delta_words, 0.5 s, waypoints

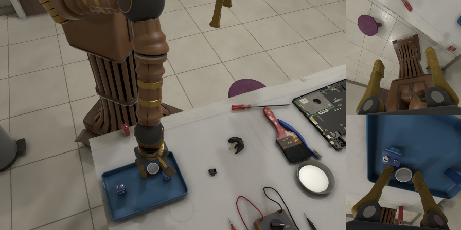R -54 769 361, 0 100 0, -92 0 -40, 49. L 149 469 723, 0 100 0, -42 0 -91, 100. Camera 792, 1 81 59, 100 -1 0

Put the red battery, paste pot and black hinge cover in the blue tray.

R right 29 up 50 near 1 tipnear 1 cw 1 close 3 L right 0 tipaway 0
